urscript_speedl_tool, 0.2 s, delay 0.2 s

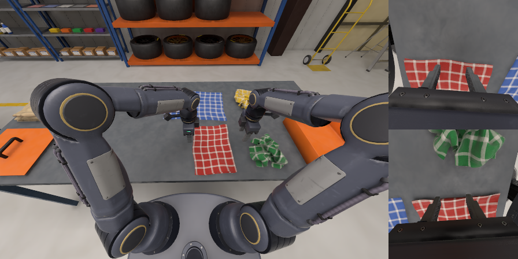R 246 527 380, -1 100 0, 2 0 -100, 52. L -24 527 373, 0 100 0, -2 0 100, 52. Base. Head 0 52. Camera 1459, 0 79 61, 100 0 0

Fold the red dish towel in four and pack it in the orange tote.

speedl(in_tool([-0.081, 0.008, 0.091, 0.02, 0.00, -0.01]), a=5) # right
rq_move(140) # right
speedl(in_tool([-0.060, -0.012, 0.096, 0.00, 0.00, 0.00]), a=5) # left
rq_move(140) # left
set_base([0.000, 0.000, 0.00])
set_head([0.00, 0.00])
